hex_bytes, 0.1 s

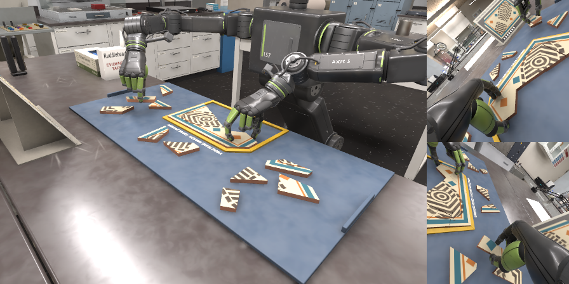R -222 330 867, 0 100 -1, 4 -1 -100, 11, tips 15 29 124, 15 65 125, 6 45 62, -10 42 56, -22 41 51. L 88 368 690, -14 98 -10, 92 17 35, 56, tips 15 -11 124, 24 -82 125, 6 -82 125, -10 -41 63, -21 -38 58. Base. Camera 399, 1 49 87, 100 -2 0

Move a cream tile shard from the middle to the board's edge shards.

800800800800800800FFF8008008008008008008008008008008008008008008008008008008008008006BB80080080080080080080080080080080180F800800800800800800
